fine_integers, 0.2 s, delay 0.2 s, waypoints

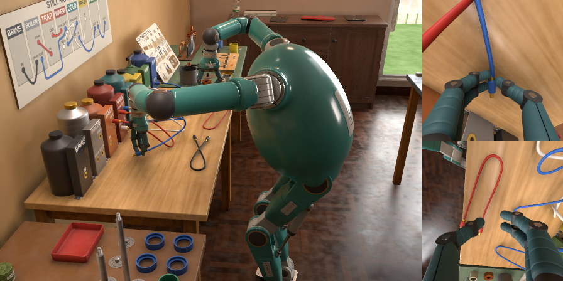R 389 -225 151, 6 -2 -100, 91 41 5, 27, tips 0 -23 145, 12 21 147, -12 21 147. L 522 233 42, 1 7 -100, -78 63 4, 7, tips 0 12 144, 12 -11 146, -12 -14 146. Base. Camera -172 1542 821, 27 -85 -45, -96 -29 -2
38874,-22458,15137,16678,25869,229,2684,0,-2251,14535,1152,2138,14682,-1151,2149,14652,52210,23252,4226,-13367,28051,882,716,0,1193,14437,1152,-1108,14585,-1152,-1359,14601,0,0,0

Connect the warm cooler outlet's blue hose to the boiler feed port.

38863,-22445,15122,16648,25939,307,2755,0,-2286,14519,1151,2128,14687,-1152,2176,14678,54030,27917,7130,-8362,29888,612,0,0,-1132,13207,1152,656,13770,-1151,491,13787,-11,47,2
